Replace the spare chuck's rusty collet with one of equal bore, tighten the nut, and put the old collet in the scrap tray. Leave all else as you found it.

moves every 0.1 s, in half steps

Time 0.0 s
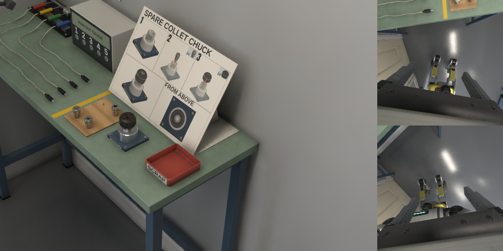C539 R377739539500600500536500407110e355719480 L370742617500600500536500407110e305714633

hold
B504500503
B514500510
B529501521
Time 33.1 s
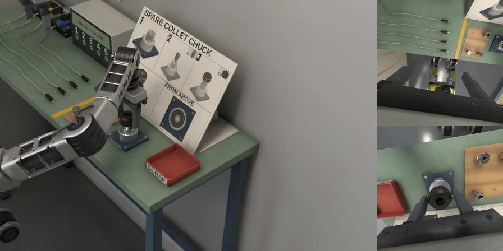C539 R467789611500600500434500575060e447745543 L397742661500600500559500420110e330714659

R500498500500608500500
R500500500500608500500
R500500500500608500500
R500500500500608500500e488480503
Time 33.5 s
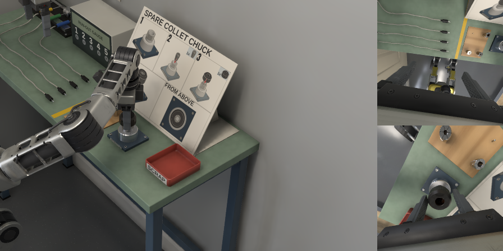C539 R467789611500600500509500600060e445742543 L397742661500600500559500420110e330714659

R500500500500610500500
R500500500500602500500
R500500500500564500500
hold
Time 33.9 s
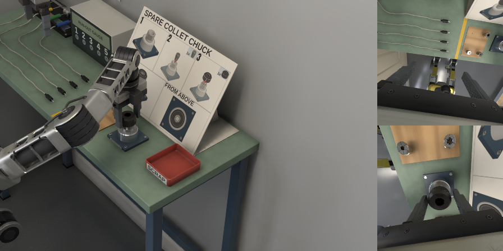C539 R467789611500600500568500574060e443739543 L397742661500600500559500420110e330714659

hold
R500500500500500500500
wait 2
R500500500500500500460
R500500500500500500460
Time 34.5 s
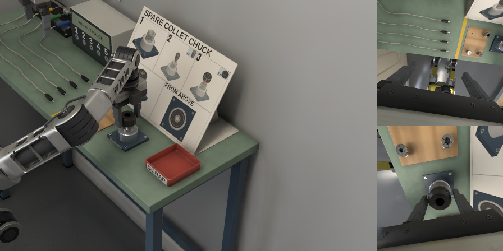C539 R467789611500600500571500571060e443739543 L397742661500600500559500420110e330714659

R500500500500500500460
R502500501500500500490
R502500501500492500490
R502500501500456500490
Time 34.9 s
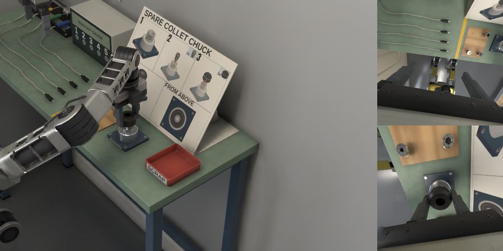C539 R467789611500600500569500572050e443739543 L397742661500600500559500420110e330714659

R502500501500416500500
R502498501500396500500
R502498501500392500500e509512499
R502498501500392500500
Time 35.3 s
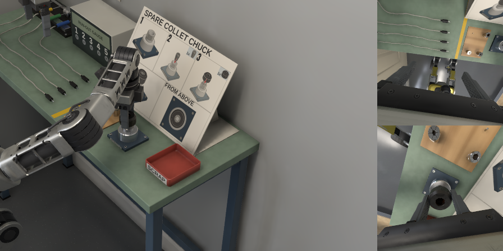C539 R467789611500600500507500600050e445742543 L397742661500600500559500420110e330714659

R502498501500392500500
R502498501500392500500
R502496501500390500500
R502496501500390500500e506510502
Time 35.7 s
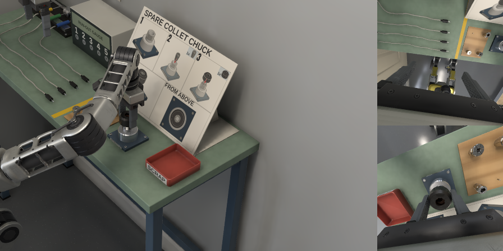C539 R467789611500600500434500575050e447746543 L397742661500600500559500420110e330714659

R501496503500392500500
R501496503500392500500
R501496503500392500500
R501494503500392500500
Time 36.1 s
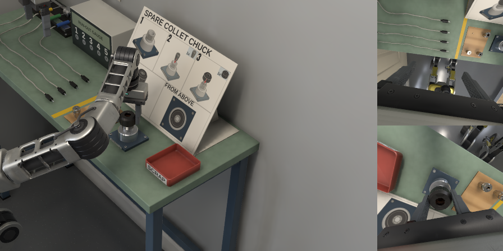C539 R467789611500600500400500505050e449749543 L397742661500600500559500420110e330714659

R501494503500392500500e504508502
R501494503502390501500
R501494503502390501500
R501494503502392501500
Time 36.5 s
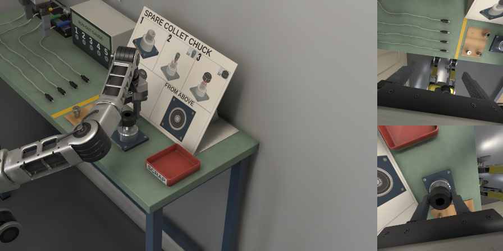C539 R467789611500600500427500432050e450751543 L397742661500600500559500420110e330714659

R501492503502392501500
R499492502500392500500e501504503
R499492502500392500500e500502504
R499492502500392500500e501506503
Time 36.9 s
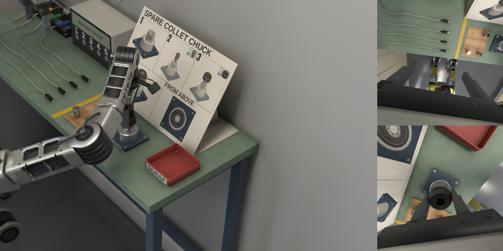C539 R467789611500600500487500401050e451753543 L397742661500600500559500420110e330714659

R499492502500398500500e502506505
R500496500500436500500
hold
R500498500500496500500
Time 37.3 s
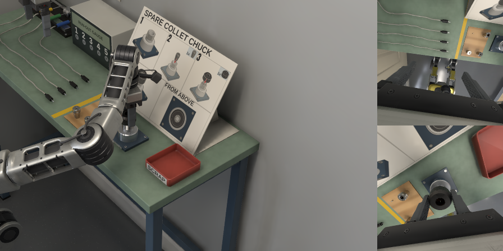C539 R467788611500600500544500410050e451754544 L397742661500600500559500420110e330714659

hold
hold
R500478500e492482503
R499456497e485464505
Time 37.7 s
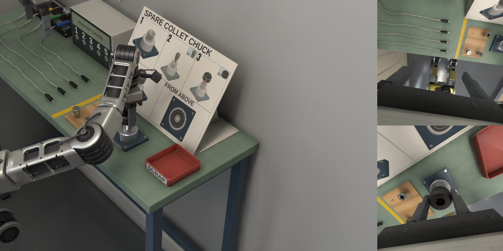C539 R467786611500600500544500410050e451753544 L397742661500600500559500420110e330714659

R499442491e478454500
R502446479e476454490
R507464453e482468460
R510484426e493490434
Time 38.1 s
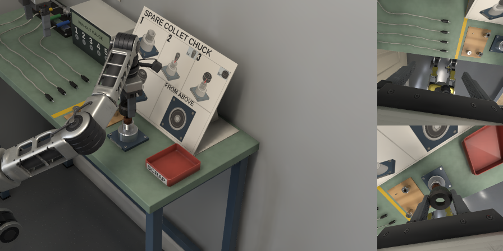C539 R468776606500600500544500410050e447744541 L397742661500600500559500420110e330714659

R513500408e500510418
R513510403e500522413
R510530415e499530419
R508554434
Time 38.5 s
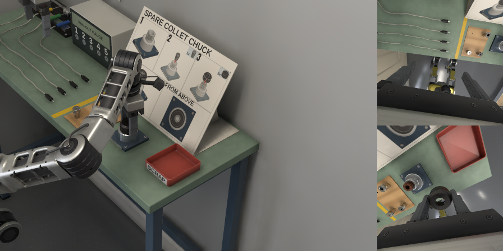C539 R470779587500600501544500410050e446748523 L397742661500600500559500420110e330714659

R504578458
R502592479
R500588494
R500572500
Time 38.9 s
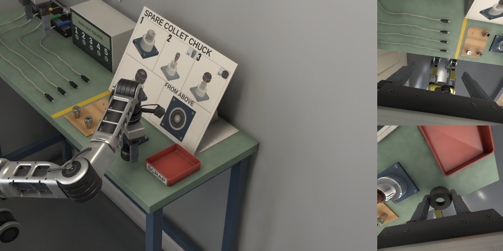C539 R471797581500600500544500410050e447758514 L397742661500600500559500420110e330714659

R500548500
R500530500e500506496
Re497496497
R500502500
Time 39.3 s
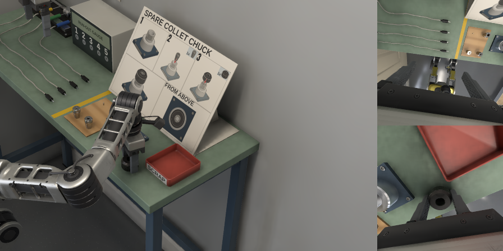C539 R471805581500600500544500410050e448760513 L397742661500600500559500420110e330714659

R500500500
hold
R500500500500500500513
hold
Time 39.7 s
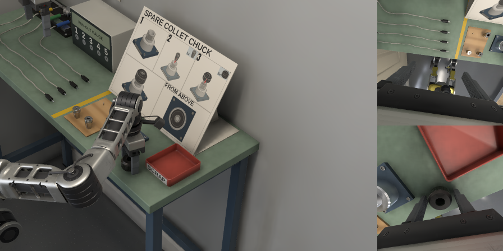C539 R471805581500600500544500410063e448760513 L397742661500600500559500420110e330714659

R500498500
R500480500
R500458500
R499432502
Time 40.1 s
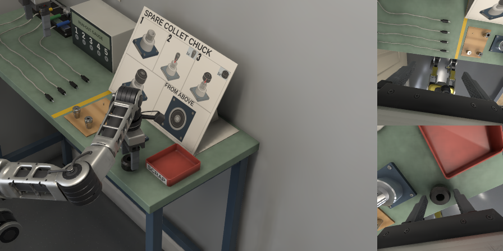C539 R471799581500600500544500410063e447758514 L397742661500600500559500420110e330714659

R499414508
R496414524
R495428543
R491452568e499460569
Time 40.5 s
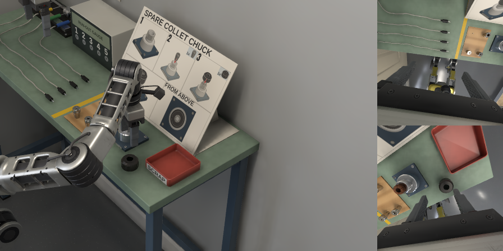C539 R470782588500600500544500410063e447751521 L397742661500600500559500420110e330714659

R490472585e499464580
R489488593e499474584
R489502589
R490520570
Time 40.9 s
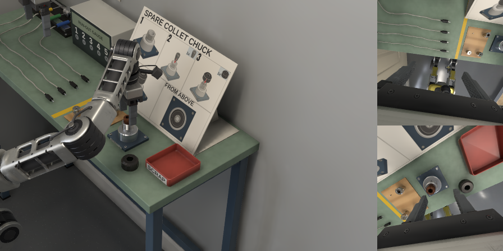C539 R468780605500600500544500410063e447745539 L397742661500600500559500420110e330714659

R495532548
R499540523
R501538509
R500524500
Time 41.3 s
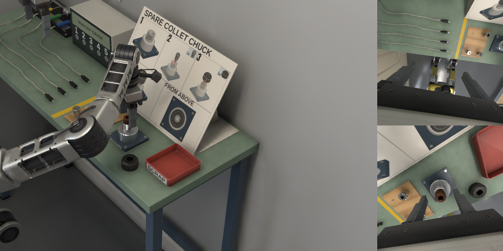C539 R467787611500600500544500410063e448748543 L397742661500600500559500420110e330714659

hold
hold
hold
R500500500500500500460
R500500500500500500460
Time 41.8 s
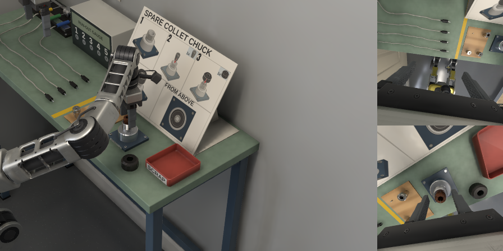C539 R467788611500600500544500410039e449748543 L397742661500600500559500420110e330714659

R500500500500500500460
R500500500500500500476
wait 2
R500490500
R500470500
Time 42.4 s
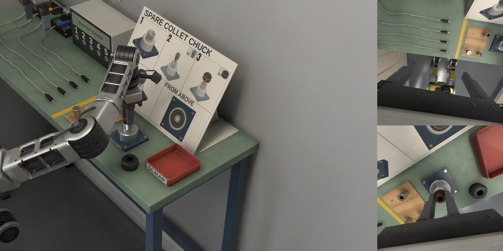C539 R467788611500600500544500410023e448748543 L397742661500600500559500420110e330714659

R503452497
R508444492
R521454481
R539474464
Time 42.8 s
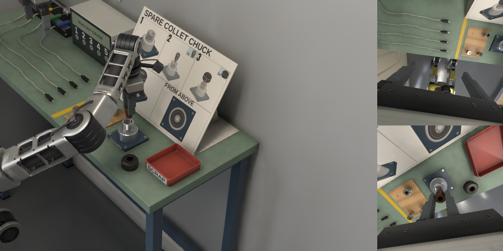C539 R469777609500600500544500410024e447745544 L397742661500600500559500420110e330714659

R557490448e501500477
R569498438e503504471
R574500433
R577502430
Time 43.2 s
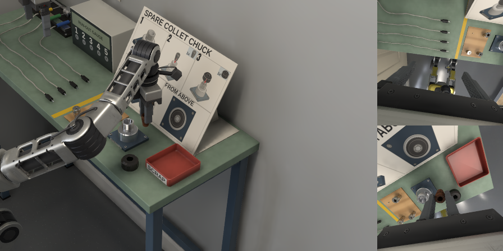C539 R483776597500600500544500410024e448746539 L397742661500600500559500420110e330714659

R576504432
R571510434
R559526447
R543546460
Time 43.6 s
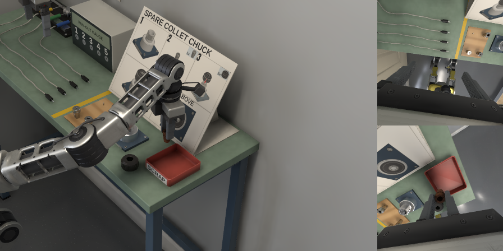C539 R498779583500600500544500410024e449750536 L397742661500600500559500420110e330714659

R527554477
R513548490
R503532499
hold
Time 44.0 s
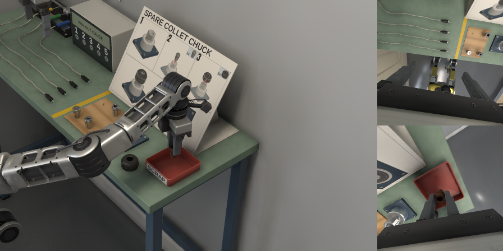C539 R502788580500600500544500410024e451754532 L397742661500600500559500420110e330714659

R500502500
hold
hold
R500512500
R500524500
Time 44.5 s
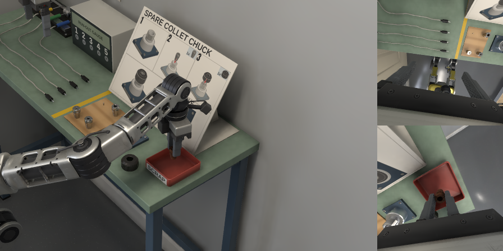C539 R502790580500600500544500410024e451755532 L397742661500600500559500420110e330714659

R500536500
R498538499e501508487
R500532500
R500518500
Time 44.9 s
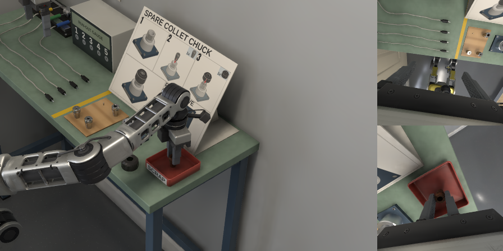C539 R502797580500600500544500410024e452757530 L397742661500600500559500420110e330714659

R500510500
hold
hold
R500502500500500500519
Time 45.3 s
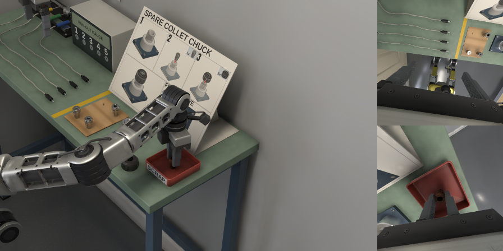C539 R502799580500600500544500410024e452758529 L397742661500600500559500420110e330714659

hold
R500500500
hold
R500486500
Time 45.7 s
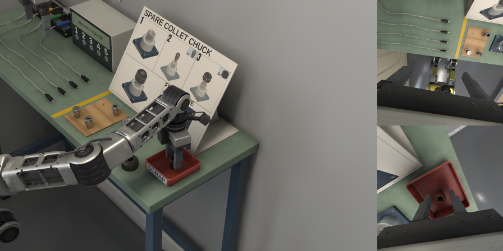C539 R502799580500600500544500410043e452758529 L397742661500600500559500420110e330714659

R500464500
R495444507
R486432518
R469438537
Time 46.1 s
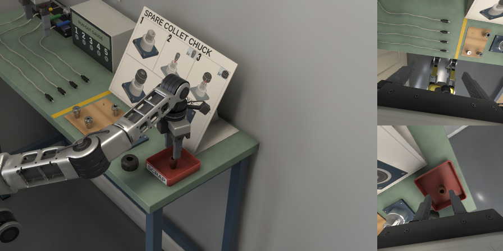C539 R500788581500600500544500410043e451753533 L397742661500600500559500420110e330714659

R452460558
R440482577
R432494584
R429500587e492484540
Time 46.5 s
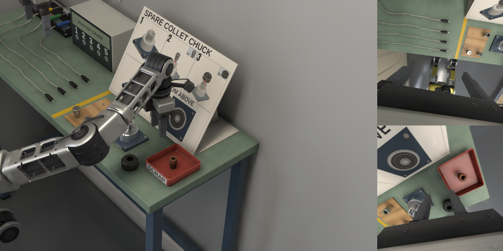C539 R490783594500600500544500410043e449750540 L397742661500600500559500420110e330714659

R428500589e491482548
R430500590e490486554
R430500588e489488558
R429502587e484490563
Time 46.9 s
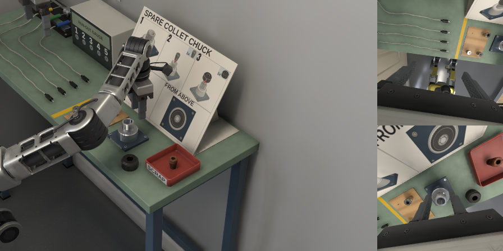C539 R473783616500600500544500410043e447746551 L397742661500600500559500420110e330714659

R429500587e480492568
R435506583e478496567
R441514573e480500559
R456526553e487506540
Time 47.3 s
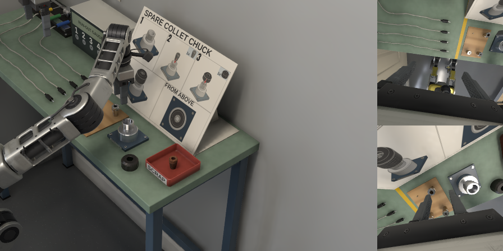C539 R459784633500600500544500410043e443745565 L397742661500600500559500420110e330714659

R476534531
R491532511
R497516503
R500502500
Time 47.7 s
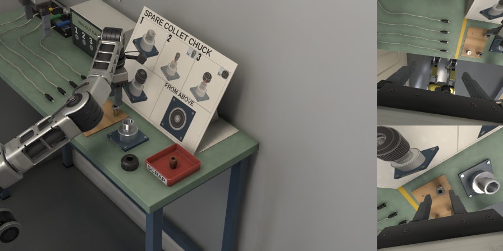C539 R455790637500600500544500410043e443747567 L397742661500600500559500420110e330715659

hold
hold
R500518500
R502536501
